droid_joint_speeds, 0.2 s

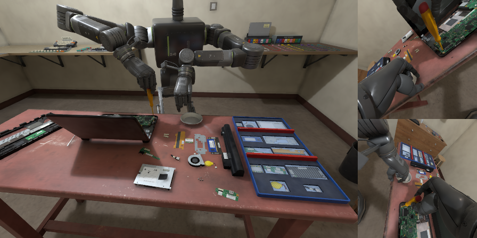R joints 138 60 -131 116 113 -39 -5, 467 -191 146, -7 9 -99, 65 76 2, 8, tips 16 30 124, 16 60 126, 7 45 63, -10 43 56, -22 41 51. L joints 88 15 -91 113 42 -83 80, 449 -63 43, 0 0 -100, -94 33 0, 9, tips 15 -30 125, 15 -64 126, 6 -43 75, -10 -40 66, -21 -39 60. Torso joints 175. Base. Camera 1098 -165 399, -83 12 -54, 16 99 -2

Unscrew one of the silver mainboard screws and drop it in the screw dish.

[0.33, -0.03, -0.28, 0.48, -1.55, 0.08, 2.45, 1.00, 0.000, 0.000, 0.000, 0.000, 0.000, 0.000, 0.000, 0.000, 0.000, 0.000, 0.000, 0.000, 0.000, 0.000, 0.000, 0.00, 0.00, 0.00, 0.00, 0.00, 0.00, 0.00, 0.90, 0.000, 0.000, 0.000, 0.000, 0.000, 0.000, 0.000, 0.000, 0.000, 0.000, 0.000, 0.000, 0.000, 0.000, 0.000, 0.000, 0.000, 0.000, 0.00]
